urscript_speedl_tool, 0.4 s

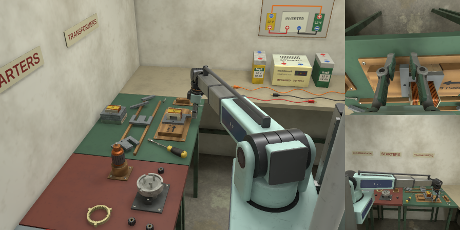R 93 840 1402, -7 100 2, -20 0 -98, 27. Base. Camera 890, -2 51 86, 100 3 0

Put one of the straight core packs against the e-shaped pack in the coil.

speedl(in_tool([-0.034, -0.029, 0.004, 0.00, 0.00, 0.00]), a=5)
rq_move(184)
set_base([0.000, 0.000, 0.000])
